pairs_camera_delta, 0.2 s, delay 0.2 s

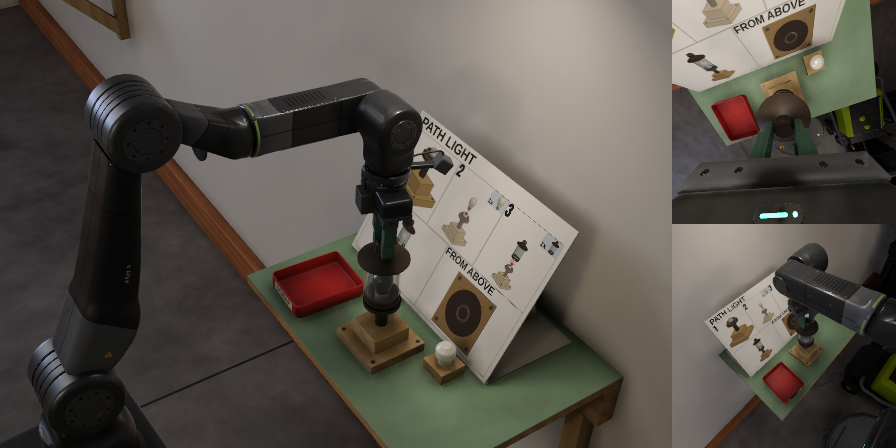R 76 31 1481, -1 79 62, 28 59 -75, 29. Camera 1167, 0 -78 -62

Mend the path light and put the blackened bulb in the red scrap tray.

position x=+0 y=+1 z=+0 grip=+13
